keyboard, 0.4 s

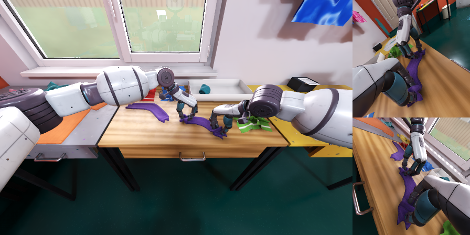R 212 439 410, 0 100 1, -55 0 84, 26, tips 21 29 154, 30 77 155, 6 75 155. L 59 439 493, 1 100 1, -100 1 -1, 14, tips 21 -37 154, 30 -71 155, 6 -73 155. Base. Head 0 42. Camera 1221, 0 67 74, 100 0 0

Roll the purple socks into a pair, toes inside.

R> a3 w4 x10 index 0 -7 0 middle 0 -7 0 L> d5 s1 x14 thumb 0 -7 0 index 0 7 0 middle 0 7 0
